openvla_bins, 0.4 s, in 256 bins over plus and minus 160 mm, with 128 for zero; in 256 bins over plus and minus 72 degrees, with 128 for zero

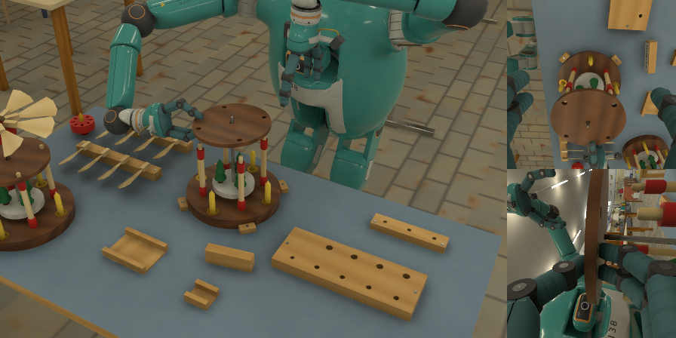R -130 -119 1394, 93 2 -36, 18 86 49, 5, tips 0 -10 143, 12 13 145, -12 11 145. L 96 -176 1217, -4 79 61, -49 52 -70, 115, tips 0 67 146, 12 -66 147, -12 -65 147. Base. Camera 1709, 0 -81 -59

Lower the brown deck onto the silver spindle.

128 142 138 128 128 128 0 128 128 128 128 128 128 128 128 128 128 128 128 128 128 128 232 128 128 128 128 128 128 128 128 128 128 128 128
